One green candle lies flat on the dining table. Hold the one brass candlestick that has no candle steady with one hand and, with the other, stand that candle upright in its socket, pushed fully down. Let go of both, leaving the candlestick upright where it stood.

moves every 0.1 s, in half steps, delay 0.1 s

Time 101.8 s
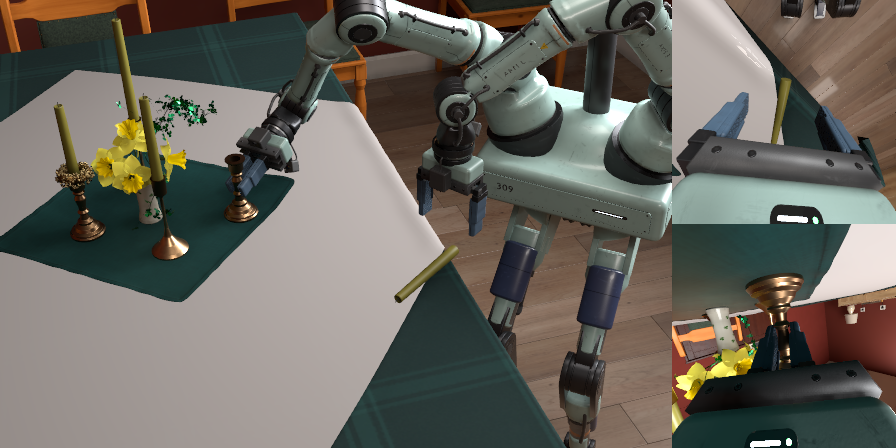C536 R438743619449535421584501446018e500663635 L537737580499600500577500436094e600639584

hold
hold
L496500498
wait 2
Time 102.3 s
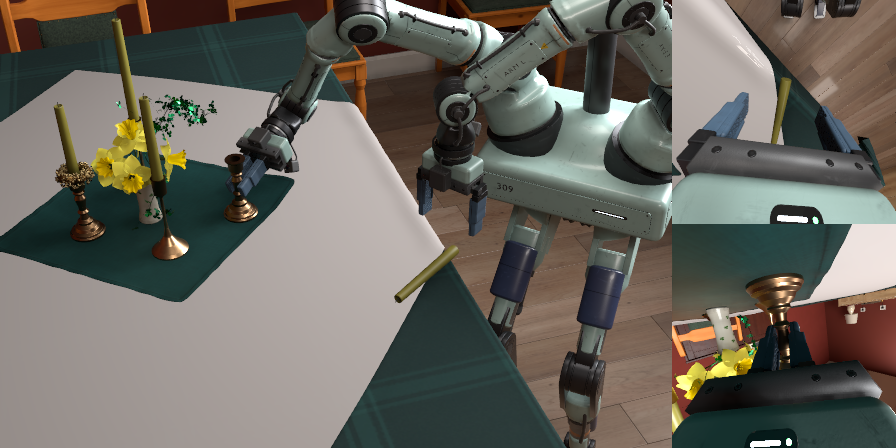C536 R438743619449535421584501446018e500663635 L537737579499600500577500436094e600639584

hold
L489520491500500498476
L482540481
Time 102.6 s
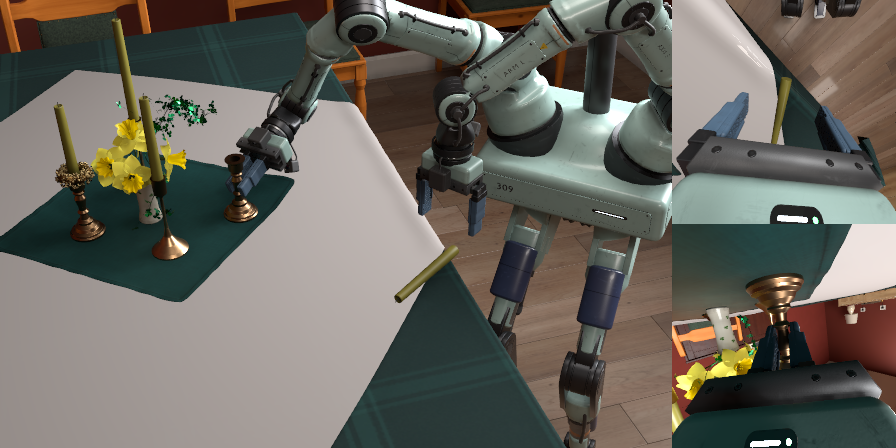C536 R438743619449535421584501446018e500663635 L537737579499600500577500436094e600639584

L476568474
L476580472500500500474
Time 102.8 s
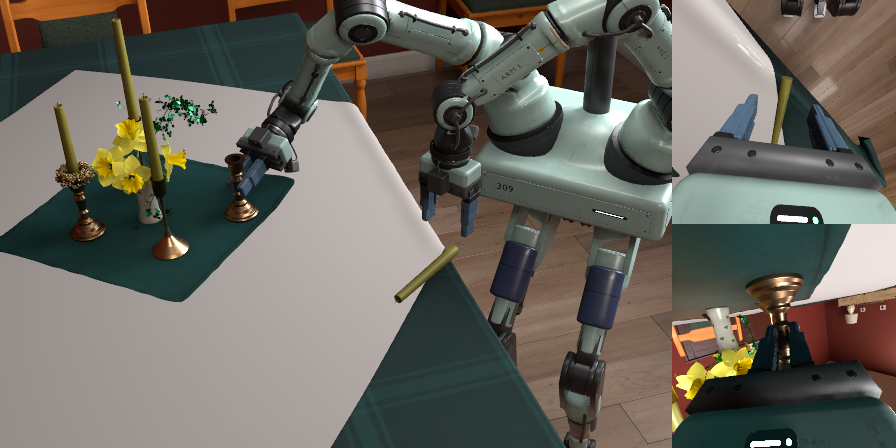C536 R438743619449535421584501446018e500663635 L536740578500600500577500436070e598641583

L484578479
L489564489
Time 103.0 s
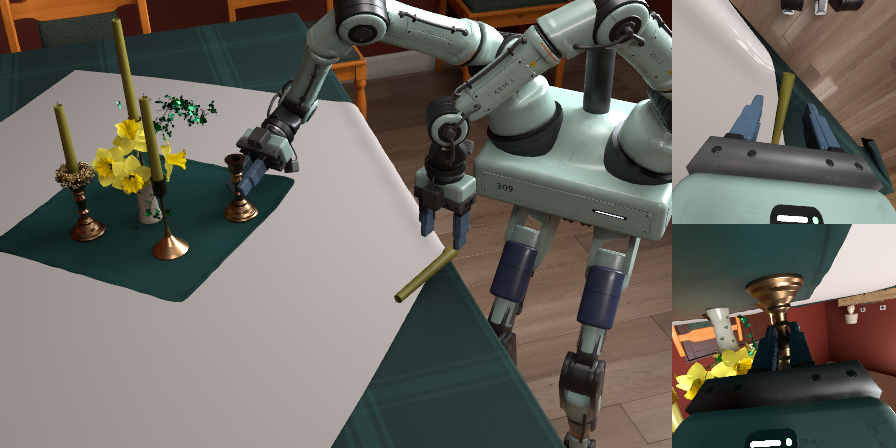C536 R438743619449535421584501446018e500663635 L534747576501600500577500436044e594645582

L496546496
L496532498
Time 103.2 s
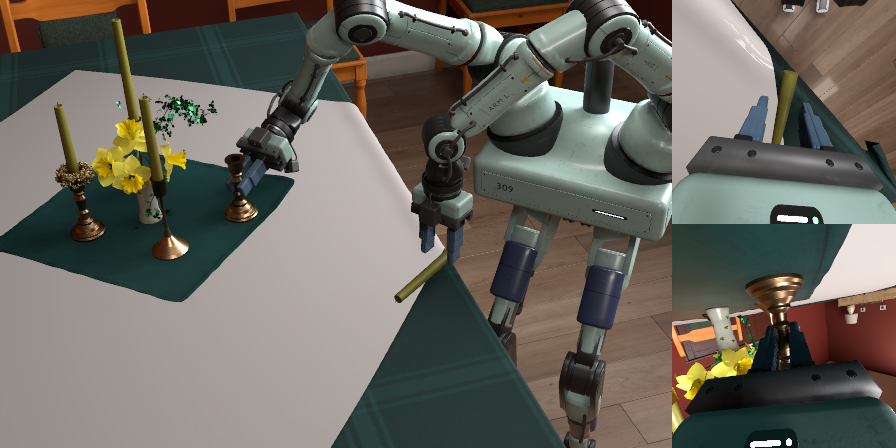C536 R438743619449535421584501446018e500663635 L533753575500600500577500436044e591648581

L498520498
L498512498
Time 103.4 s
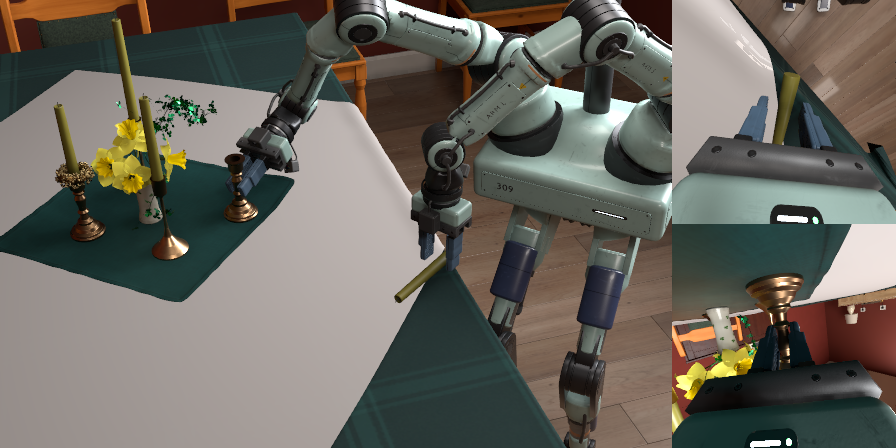C536 R438743619449535421584501446018e500662635 L532756575500600500577500436044e590650581

hold
hold
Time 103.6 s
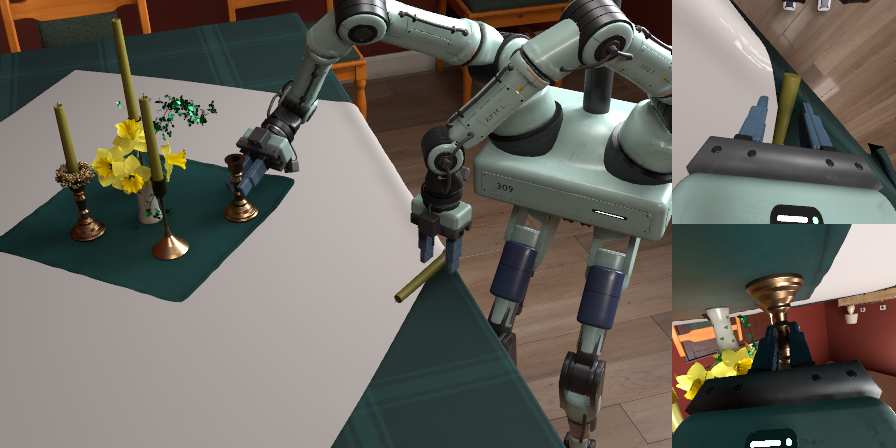C536 R438743619449535421584501446018e500662635 L532757574500600500577500436044e589651581

hold
L498500500500500500460
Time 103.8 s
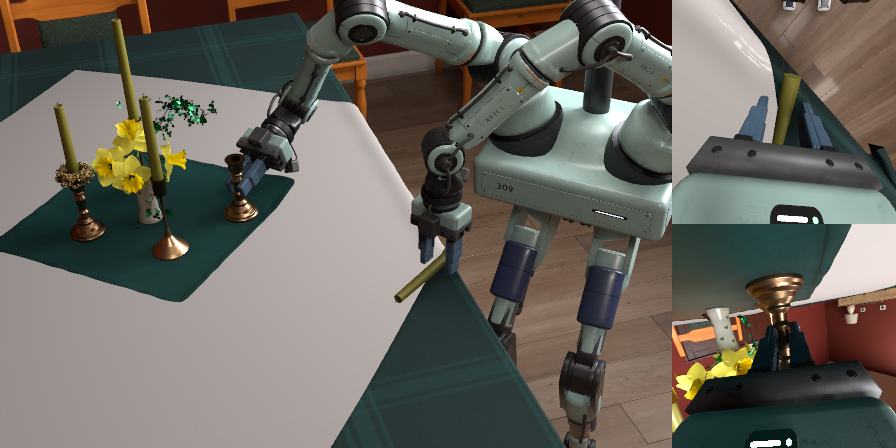C536 R438743619449535421584501446018e500663635 L532757574500600500577500436044e589651581

L498500500500500500460
L498502500500500500466
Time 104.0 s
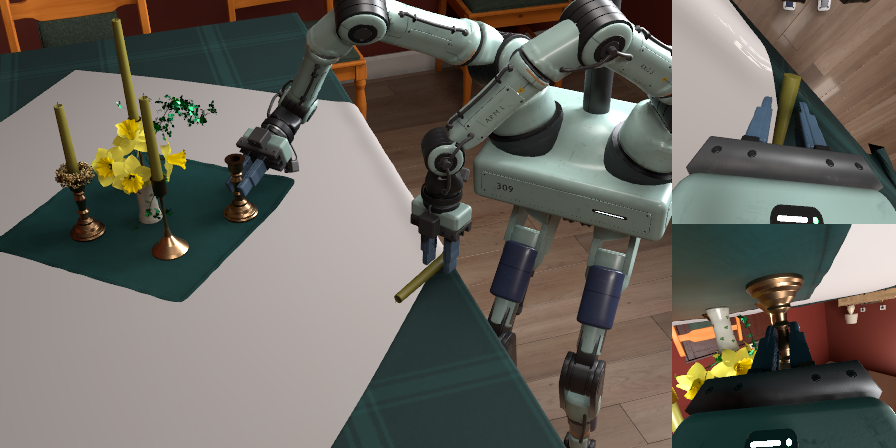C536 R438743619449535421584501446018e500663635 L532757574500600500577500436020e589651581

hold
hold
hold
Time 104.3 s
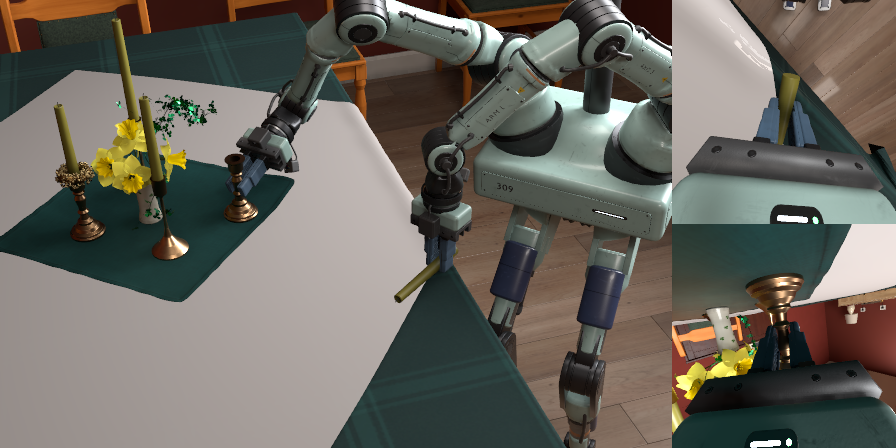C536 R438743619449535421584501446018e500663635 L532757574500600500577500436018e589651581

hold
hold
L500502500
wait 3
L498474500500500502500
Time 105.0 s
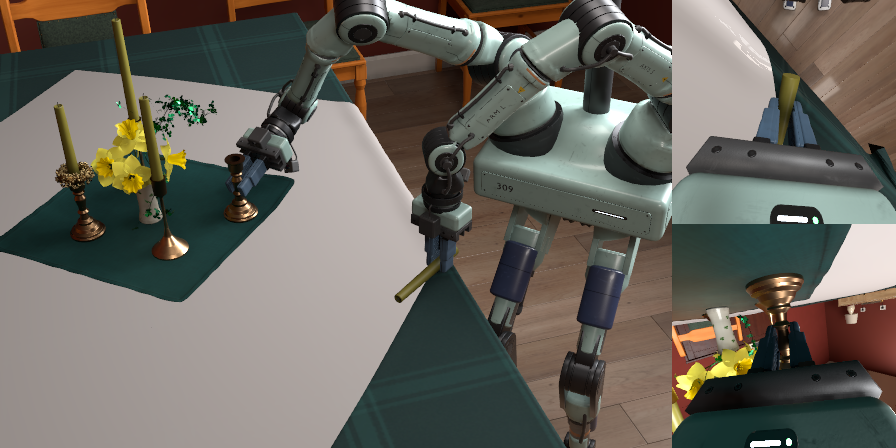C536 R438743619449535421584501446018e500663635 L532757574500600500577500436018e589650581

L496446500498504506500
L488410501493512519500
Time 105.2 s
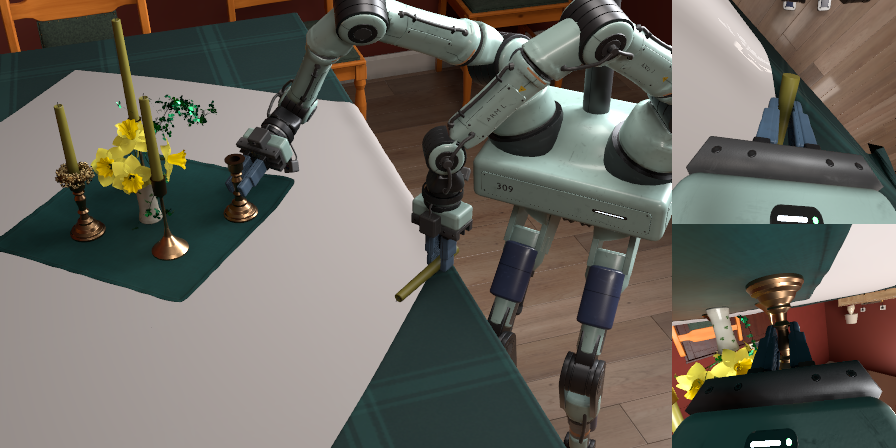C536 R438743619449535421584501446018e500663635 L533756574499600500577500436018e590650581

L478394504488520531500
L461388513485524541500
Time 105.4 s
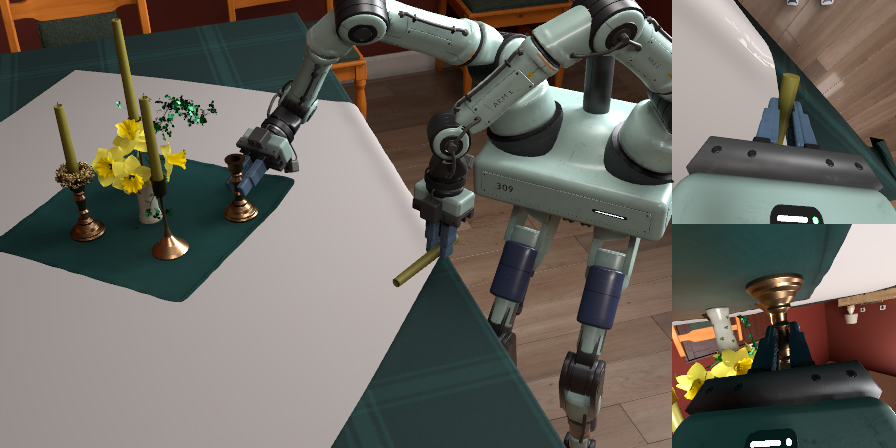C536 R438743619449535421584501446018e500662635 L532748574494600498574503433018e593646581

L442396525483526543500
L421412540483526543500
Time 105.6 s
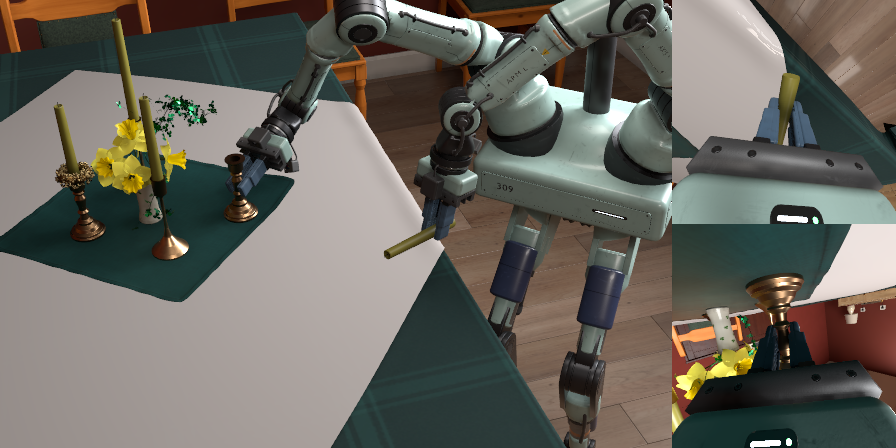C536 R438743619449535421584501446018e500663635 L529738576481598494568509428018e600639583

L406430552483528543500
L394448559484528545500
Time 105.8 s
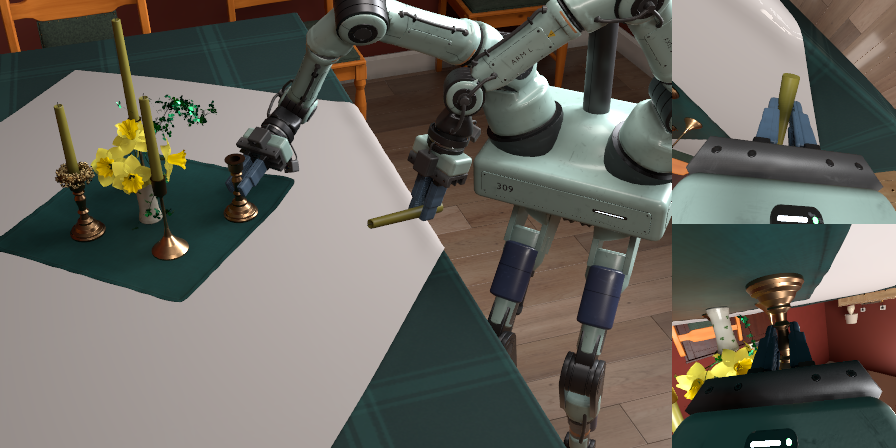C536 R438743619449535421584501446018e500663635 L522730579468594491561514422018e603636586

L391460561484528545500
L389466563484526545500
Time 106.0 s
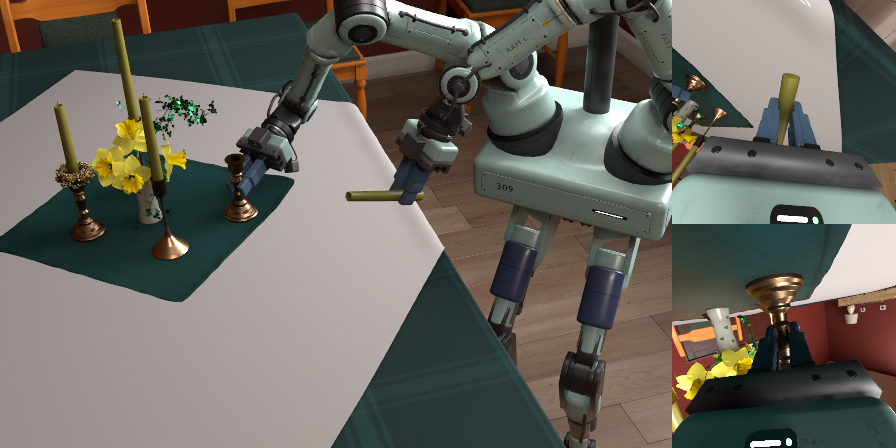C536 R438743619449535421584501446018e500663635 L513726584455589490552517416018e603634589

L389466563484526545500
L389466565484526545500
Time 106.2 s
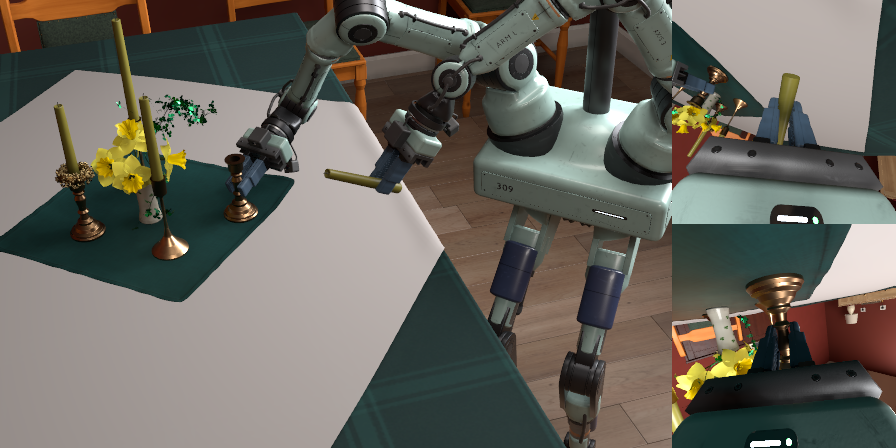C536 R438743619449535421584501446018e500663635 L503723589442581490543519412018e600634594

L389464565484528545500
L389464565484528545500
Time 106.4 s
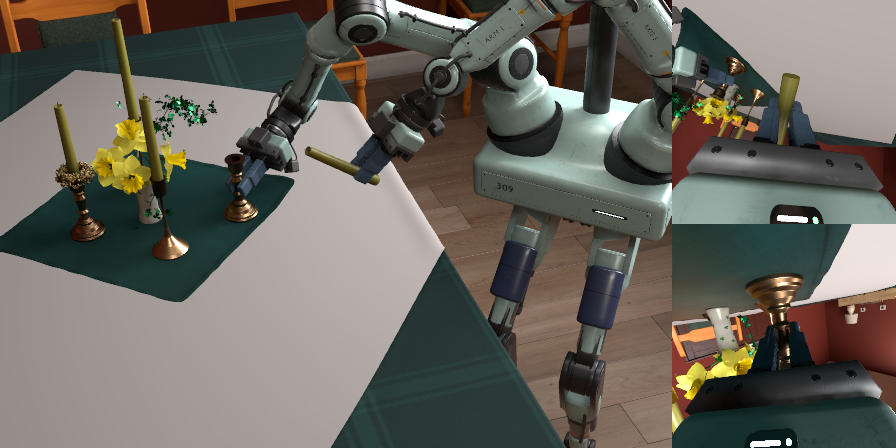C536 R438743619449535421584501446018e500662635 L494720595431572491533520408018e597635601

L389462565484528545500
L391460565484526545500
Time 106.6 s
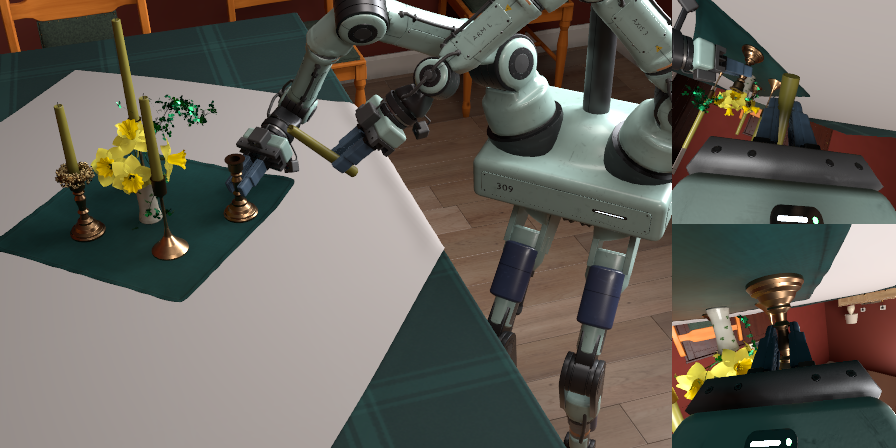C536 R438743619449535421584501446018e500662635 L485717601422562494522519404018e592637610

L391460567484526545500e444566601
L391462565484526545500
